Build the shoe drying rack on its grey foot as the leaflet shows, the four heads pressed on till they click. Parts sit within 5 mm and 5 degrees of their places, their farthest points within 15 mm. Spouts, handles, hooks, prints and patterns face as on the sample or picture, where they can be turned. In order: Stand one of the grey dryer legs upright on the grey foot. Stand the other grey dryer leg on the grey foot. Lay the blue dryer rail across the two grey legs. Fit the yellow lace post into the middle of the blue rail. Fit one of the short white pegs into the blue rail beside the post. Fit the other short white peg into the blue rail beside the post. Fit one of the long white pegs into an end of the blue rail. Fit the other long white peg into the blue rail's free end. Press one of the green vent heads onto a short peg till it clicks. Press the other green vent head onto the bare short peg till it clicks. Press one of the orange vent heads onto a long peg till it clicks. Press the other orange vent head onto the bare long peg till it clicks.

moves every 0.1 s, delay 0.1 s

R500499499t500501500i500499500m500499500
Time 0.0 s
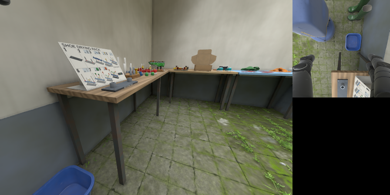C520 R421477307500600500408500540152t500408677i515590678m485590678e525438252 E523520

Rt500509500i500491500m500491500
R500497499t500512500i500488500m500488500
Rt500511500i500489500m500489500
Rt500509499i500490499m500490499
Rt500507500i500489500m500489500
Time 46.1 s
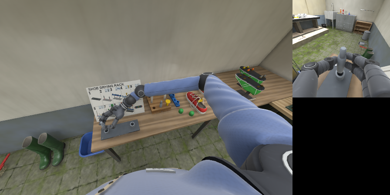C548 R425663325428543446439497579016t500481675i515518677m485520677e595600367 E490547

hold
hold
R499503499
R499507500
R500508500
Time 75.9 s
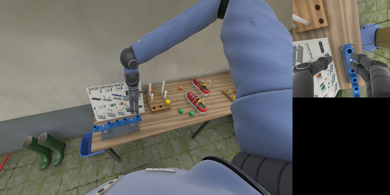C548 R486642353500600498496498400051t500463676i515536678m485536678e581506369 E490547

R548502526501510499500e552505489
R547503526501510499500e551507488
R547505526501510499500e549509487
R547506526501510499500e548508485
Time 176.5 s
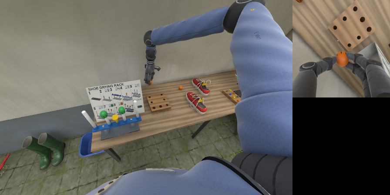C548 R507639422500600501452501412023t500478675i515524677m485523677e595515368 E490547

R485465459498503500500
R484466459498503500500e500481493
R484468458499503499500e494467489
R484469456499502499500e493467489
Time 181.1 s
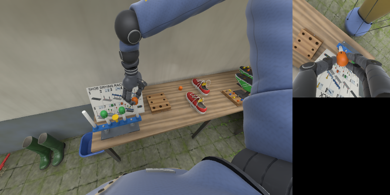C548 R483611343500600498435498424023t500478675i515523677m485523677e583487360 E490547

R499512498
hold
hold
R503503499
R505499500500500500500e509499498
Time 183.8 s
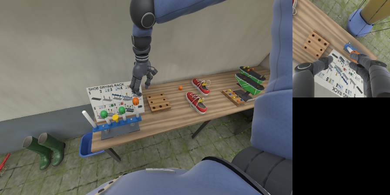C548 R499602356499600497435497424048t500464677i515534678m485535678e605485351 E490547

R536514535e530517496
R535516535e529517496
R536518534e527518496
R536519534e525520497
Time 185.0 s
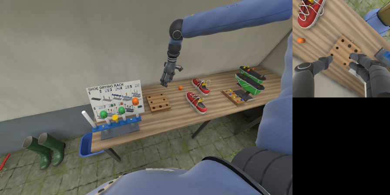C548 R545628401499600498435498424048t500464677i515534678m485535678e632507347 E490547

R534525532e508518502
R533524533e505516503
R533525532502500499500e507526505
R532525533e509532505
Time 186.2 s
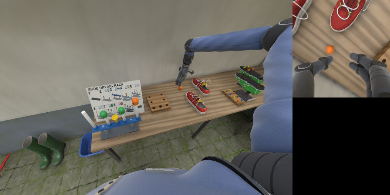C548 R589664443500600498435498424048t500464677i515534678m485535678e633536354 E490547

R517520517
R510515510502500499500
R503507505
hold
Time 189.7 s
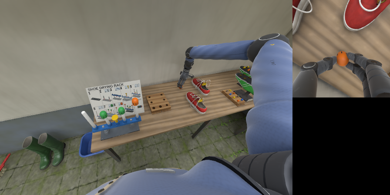C548 R593673449500600501435501424024t500478676i515525678m485524678e632541355 E490547

R466461477499500501500t500537481i500469487m500471488
R461466474t500540477i500466485m500468486
R459469472t500542475i500464483m500466484e498485499
R458472471
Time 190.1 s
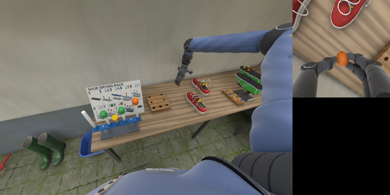C548 R579657440500600501435500424023t500478676i515525678m485524678e635533352 E490547

R456474470t500541476
R456475470
R455476470e490491505
R455477469e488486505
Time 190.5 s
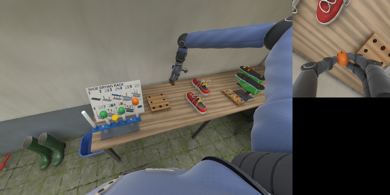C548 R561647428500600501435500424023t500479676i515525678m485524678e633528353 E490547

R454478470e482476506
R454479469498500501500e480475506
R454479469
R455480469
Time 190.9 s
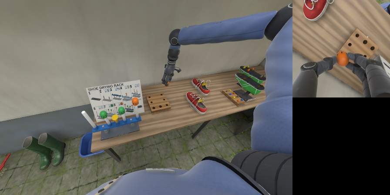C548 R542638415499600500435500424023t500479676i515525678m485524678e626519355 E490547

R454480469499499501500e480489508
R454481469e474475506
R454481468e471474506
R453481468e474482507
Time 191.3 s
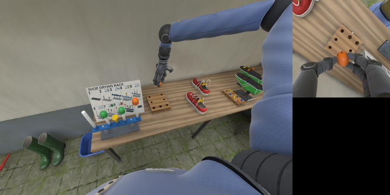C548 R523630402499600500435499424023t500479676i515525678m485524678e615509358 E490547

R454482468e474490509
R455482470e473491509
R455483469499500501500t500539478i500465484m500468485e471491508
R454483468e469492508
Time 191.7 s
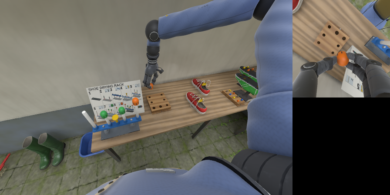C548 R504623389499600500435499424023t500479676i515525678m485524678e603504361 E490547

R453482468t500535481i500469486m500471487e467492508
R453483469t500532484i500472488m500474489e466491507
R454484468e465491506
R454484468499499501500t500530486i500473489m500475490e464492505
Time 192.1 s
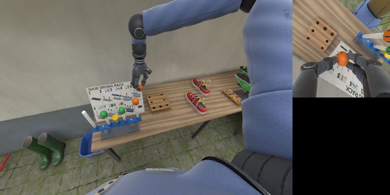C548 R485616376498600499435499424023t500478676i515525678m485524678e587498364 E490547

R454484469e463492504
R454484469e461494504
R454484468e459492502
R454485468e459492501
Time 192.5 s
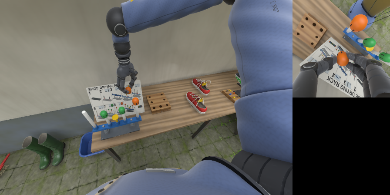C548 R465610363498600499436498423024t500478676i515525678m485524678e569494365 E490547

R454485468499500501500e459493499
R454485468t500532484i500472488m500474489e459494498
R454485468e457494496
R453485467t500530486i500473489m500475490e455483489
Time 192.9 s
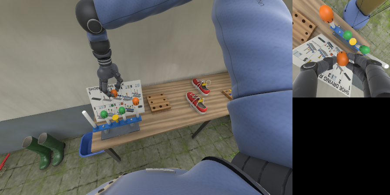C548 R446604350498600498436497423024t500478676i515525678m485524678e550490364 E490547

R453486467e455475482
R453486467t500532485i500472489m500474489e457481483
R455487468t500536481i500469486m500471487e459492487
R458487471499499501500t500532485i500472489m500474489e463496489
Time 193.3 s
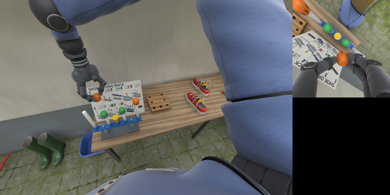C548 R426598336498600498436497423024t500478676i515525678m485524678e529481356 E490547

R462488474t500530486i500473489m500475490
R470491480500500501500t500532485i500472489m500474489
R479494485t500530486i500473489m500475490
R490497492
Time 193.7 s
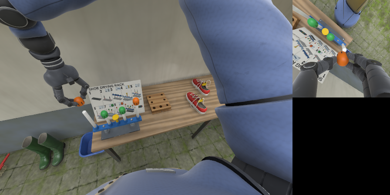C548 R412594327497600498436497423024t500478676i515525678m485524678e517480352 E490547

R497498496
hold
hold
hold
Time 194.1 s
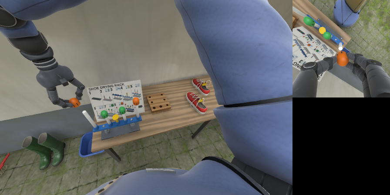C548 R410593326497600498436496423024t500478676i515525678m485524678e516480352 E490547

hold
R500500499
hold
R500500498
hold
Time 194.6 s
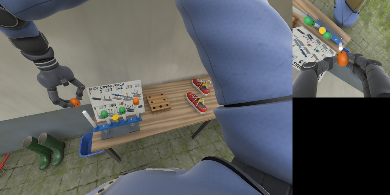C548 R411594326497600498436496423024t500478676i515525678m485524678e517480352 E490547

hold
hold
R503508498
R506518497
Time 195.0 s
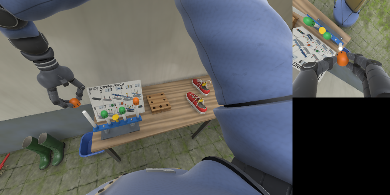C548 R411595325497600498436496423024t500478676i515525678m485524678e517481352 E490547

R507524496499499500500
R507525496e502515510
R505521497
R502514497
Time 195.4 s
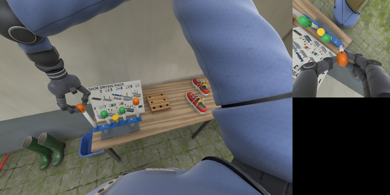C548 R414605324497600497437495423024t500478676i515525678m485524678e517487356 E490547

R501510497
R500510498m500475489
hold
hold
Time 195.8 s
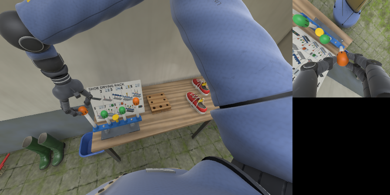C548 R414609324497600497437495422024t500478676i515525678m485524678e516489357 E490547

Rt500534483i500470487m500472487
Rt500532485i500472488m500473489
R500501499t500537480i500467485m500469486
R501503499t500541477i500464483m500466484
R503505498
R502508498
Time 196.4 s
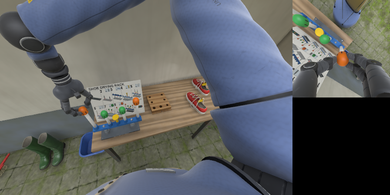C548 R415610324497600497437495422023t500478676i515524678m485523678e517490358 E490547

R500508499
R499510499
R499511499
R499508499t500542475i500465484m500467485
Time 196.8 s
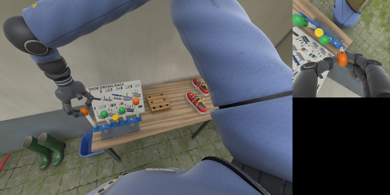C548 R415612324496600497437495422023t500479676i515524678m485524677e516491359 E490547

hold
hold
hold
R497503498
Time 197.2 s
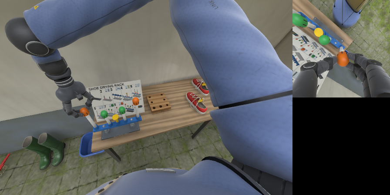C548 R415612324496600496437495422023t500479675i515525678m485524677e516491359 E490547

R494499497
R495499497
Rt500532484i500472489m500474490
Rt500511496i500490497m500491497
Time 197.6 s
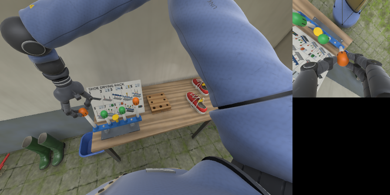C548 R414612323497600497437495422023t500479675i515525678m485524678e515491358 E490547

Rt500499500i500501500m500501500
Rt500498500i500502500m500502500
Rt500497500i500503500m500503500
Rt500496500i500503500m500503500
Rt500488501i500509500m500509500
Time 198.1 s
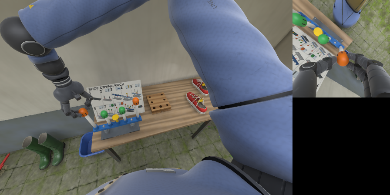C548 R414612323497600497437495422030t500476676i515528678m485527678e515491358 E490547

Rt500488501m500509500
Rt500492501i500505500m500505500
Rt500497500i500501500
hold
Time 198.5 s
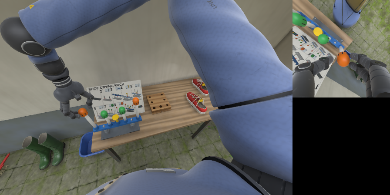C548 R414612323497600497437495422048t500464677i515535678m485535678e515491358 E490547

hold
R499497499
R500490498e503493497
R502480497e507487495
R509471492e512482494
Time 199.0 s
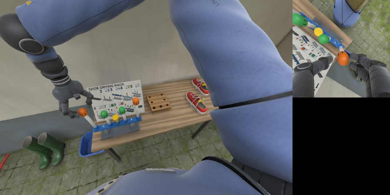C548 R414608323497600497437495422048t500464676i515535678m485535678e516488356 E490547

R517466486501500499500
R523463481
R526463479501500498500
R525466480501500498500
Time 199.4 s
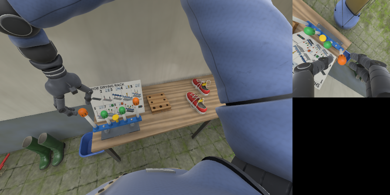C548 R423593317497600499437497422048t500464676i515535678m485535678e525478353 E490547

R522471482501500498500
R516478486e514484491
R511484490500500498500
R505491493
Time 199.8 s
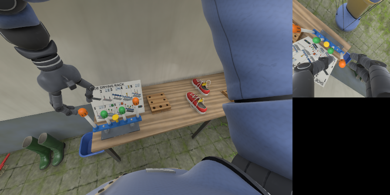C548 R431583311499600500437499422048t500464676i515535678m485535678e531470349 E490547

R501497497
hold
hold
hold
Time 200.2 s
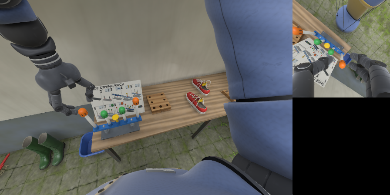C548 R432582311500600500437500422048t500464676i515535678m485535678e531470349 E490547

hold
hold
hold
hold
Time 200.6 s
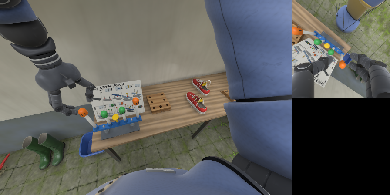C548 R432582311500600500437500422048t500464676i515535678m485535678e531470349 E490547

hold
hold
hold
hold
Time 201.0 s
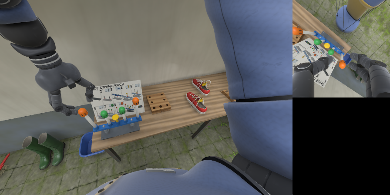C548 R432582311500600500437500422048t500464676i515535678m485535678e531470349 E490547

done
